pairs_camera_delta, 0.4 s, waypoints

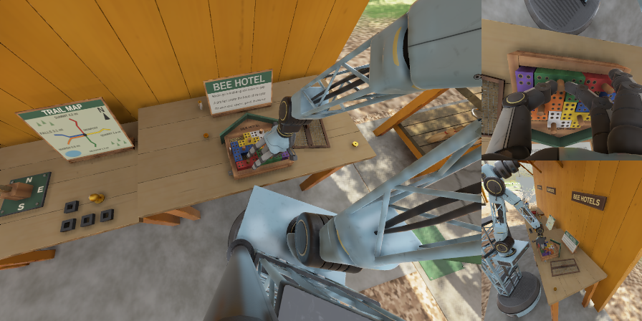R 138 -26 722, -9 44 89, -94 27 -23, 9, tips 0 -19 174, 30 94 177, 0 13 176, -30 94 176. Base. Camera 760, 0 -41 -91

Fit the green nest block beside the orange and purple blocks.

position x=+1 y=+2 z=+4 rotation rx=+0.2 ry=+0.0 rz=+0.0 grip=-9 thumb thumb_x=+0 thumb_y=+22 thumb_z=-11 index index_x=+0 index_y=+0 index_z=+0 middle middle_x=+0 middle_y=-33 middle_z=-18 ring ring_x=+0 ring_y=+0 ring_z=+0 | base forward=+0 left=+0 turn_left=+0.0
